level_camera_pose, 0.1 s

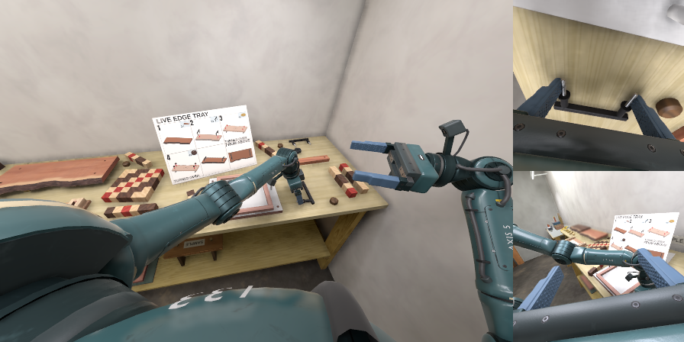R 231 237 311, -94 7 34, 34 -1 94, 110. L 172 558 499, 32 95 6, -14 -2 99, 101. Base. Camera 575, 0 66 75, 100 0 0
R558559328406507534534499594110 L543640375532595506486498599101 B500500500

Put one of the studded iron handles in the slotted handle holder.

L543639375532595506486498599092
